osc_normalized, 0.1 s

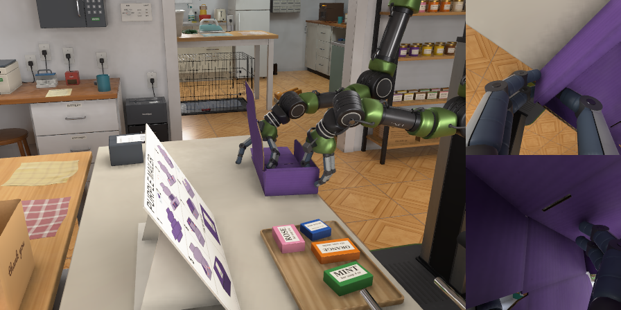R 668 -82 24, 43 48 -77, -74 67 1, 99, tips 0 -59 145, 12 58 145, -12 56 146. L 544 131 42, 7 2 -100, 51 -86 2, 1, tips 0 9 142, 12 -12 146, -12 -6 144. Base. Camera 1018 1158 545, -20 -91 -36, -98 22 -1

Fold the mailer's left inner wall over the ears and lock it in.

[0.000, 0.000, 0.000, 0.000, 0.000, 0.000, -0.56, 0.000, 0.000, 0.000, 0.000, 0.000, 0.000, 0.000, 0.000, 0.000, 0.074, -0.009, 0.001, -0.052, -0.172, -0.197, 1.00, 0.000, 0.006, -0.002, 0.000, 0.000, 0.000, 0.000, 0.000, 0.000, 0.000, 0.000, 0.000]
